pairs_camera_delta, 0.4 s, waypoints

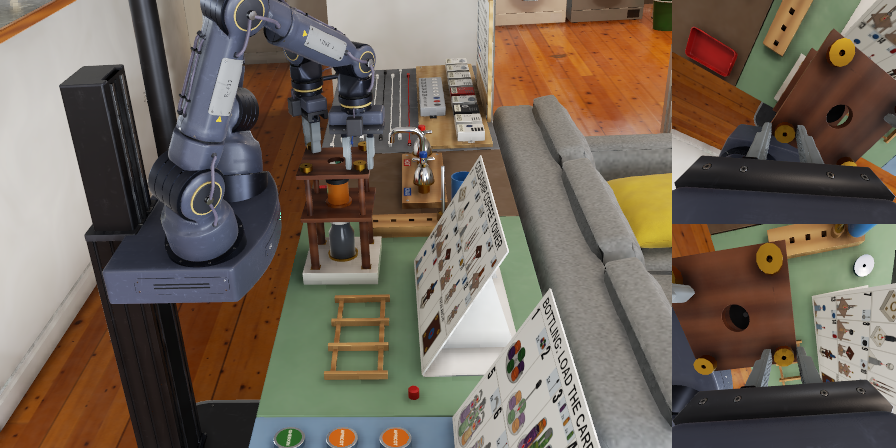R 50 -130 1640, 7 88 46, 99 1 -17, 35. L -53 -182 1757, 7 88 46, 36 41 -84, 35. Base. Camera 933, -7 -88 -46

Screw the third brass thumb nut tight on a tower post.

R: rotation rx=-2.9 ry=-37.0 rz=-19.7 grip=-13 | L: position x=+0 y=+1 z=+0 rotation rx=-3.0 ry=-37.6 rz=-19.4 grip=-13 | base forward=+0 left=+1 turn_left=+0.0
